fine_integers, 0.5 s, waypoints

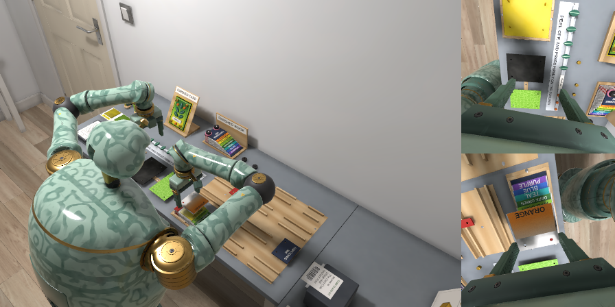R 393 30 81, 0 -1 -100, -100 0 0, 80. L 463 307 161, 1 0 -100, 99 -16 0, 88. Base. Camera -183 -674 1096, 56 49 -67, 66 -75 0
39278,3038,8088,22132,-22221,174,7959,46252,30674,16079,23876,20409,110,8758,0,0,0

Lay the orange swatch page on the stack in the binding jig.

38456,3799,8086,22267,-22071,165,7457,46263,30640,16088,23875,20407,112,8758,-1,13,-2
